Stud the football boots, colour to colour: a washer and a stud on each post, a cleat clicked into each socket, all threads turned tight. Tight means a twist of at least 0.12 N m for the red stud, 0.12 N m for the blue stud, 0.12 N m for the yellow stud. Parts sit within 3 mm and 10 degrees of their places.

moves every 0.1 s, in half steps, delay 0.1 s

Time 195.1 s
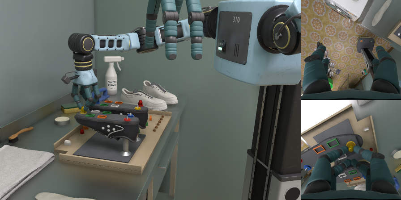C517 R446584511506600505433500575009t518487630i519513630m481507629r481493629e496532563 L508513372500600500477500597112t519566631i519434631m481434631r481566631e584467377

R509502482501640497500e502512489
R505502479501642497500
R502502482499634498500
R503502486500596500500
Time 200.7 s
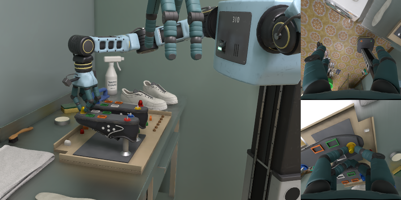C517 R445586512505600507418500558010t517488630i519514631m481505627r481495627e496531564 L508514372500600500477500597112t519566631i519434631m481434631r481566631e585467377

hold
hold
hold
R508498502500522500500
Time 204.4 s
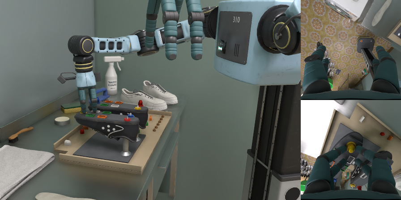C517 R447586509508600503470500595015t519485631i519517631m481516631r481484631e496533563 L508513372500600500477500597112t519566631i519434631m481434631r481566631e584467377

R501498502498502501500t501500500i500501500m500495500r500505500
R501498502t500501500i500499500m500497500r500502500
Rt500513494i500480491m500482492r500517492
R501498502500500500500t500525487i500464479m500468479r500532480
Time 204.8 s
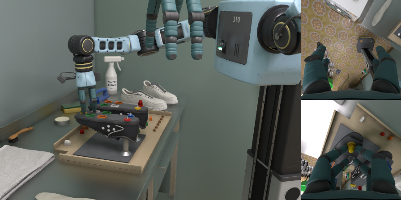C517 R447586509508600502471500596013t519486631i519516631m481509630r481490630e496533563 L508513372500600500477500597112t519566631i519434631m481434631r481566631e584467377

Rt500530481i500457468m500463470r500537471
Rt500528483i500459471m500469476r500530476
Rt499527484r500530477
R504498499500512500500t499522488i500465478m500476483r500524483
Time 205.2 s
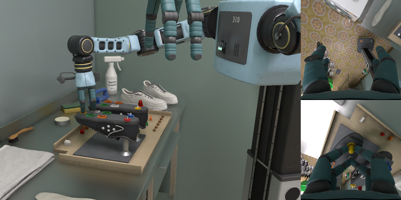C517 R446586509508600502471500596010t519488630i519514631m481505627r481495627e496533563 L508514372500600500477500597112t519566631i519434631m481434631r481566631e584467377

R505498497500536500500t500517492i500472485m500483490r500517490
R505498494500556500500t500515493i500474487m500485491r500515491
R504498492498568501500t500514494i500476488m500486492r500514492
R503498493498558501500t500516493i500473487m500484491r500516491
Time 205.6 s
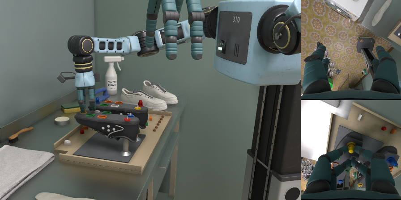C517 R447586508509600500496500600011t518488630i519515631m481505628r481495628e496534562 L508513372500600500477500597112t519566631i519434631m481434631r481566631e584467377

R502498496500538500500t501517492i500473486m500483490r500517490
Rt501520490i500469482m500479487r500521487
Rt501522489i500466479m500476484r500524484
Rt501525487i500463476m500473481r500527481
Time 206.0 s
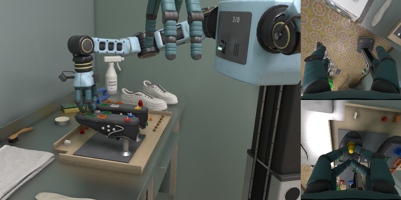C517 R447586507509600499512500599010t518488630i519514631m481505628r481495627e497535562 L508513372500600500477500597112t519566631i519434631m481434631r481566631e584467377

Rt501527485i499460472m500470477r500530478
Rt501521489i499467481m500476484r500524484
Rt501507497i500488495m500491495r500508495
Rt500499500i500501500m500501500r500499500
Rt500497500i500503500m500503500r500497500
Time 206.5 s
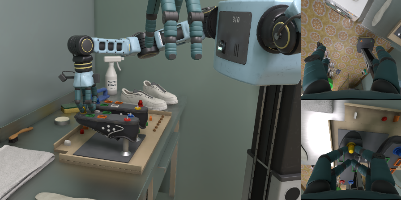C517 R447586507509600499512500599013t517487630i519516631m481506628r481494628e497535562 L508513372500600500477500597112t519566631i519434631m481434631r481566631e584467377

Rt500496500i500504500m500504500r500496500
hold
R501496502t500499500i500501500m500503500r500497500
R501484502t501499500m500506502r500494502
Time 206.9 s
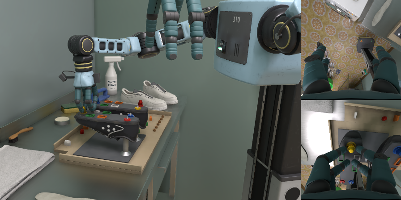C517 R447586507509600499513500599020t517483630i519519631m481510628r481490628e497535562 L508513372500600500477500597112t519566631i519434631m481434631r481566631e584467377

R502470503t501498501m500507503r500493503
R507450510500498500500m500507503r500493503
R515438522498494501500
R528440549500482500500m500503501e509480549
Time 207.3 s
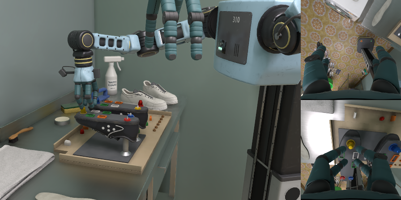C517 R447579508508600499512500599021t518481631i519519631m481517631r481483631e496533564 L508514372500600500477500597112t519566631i519434631m481434631r481566631e584467377

R544452576500472500500m500502500r500498500e521478577
R555474595500464500500
R562492605499460498500
R561508608501458497500
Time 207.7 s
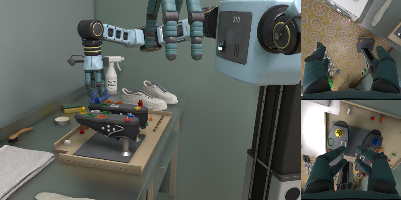C517 R455573522507600500494501600021t518481631i519519631m481518631r481481631e502530579 L508513372500600500477500597112t519566631i519434631m481434631r481566631e584467377

R559516605501458497500
R559526600502456499500
R556532597502456499500
R554536594502456499500
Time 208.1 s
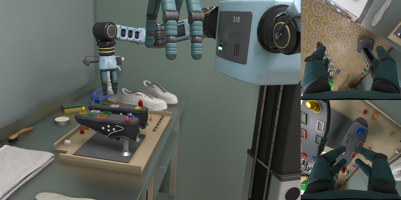C517 R464577539507600502469500595021t518481631i519519631m481519631r481481631e513528594 L508513373500600500477500597112t519566631i519434631m481434631r481566631e584467377

R553540592501456497500
R552544591501456497500
R550548587500456500500
R550554584500456500500
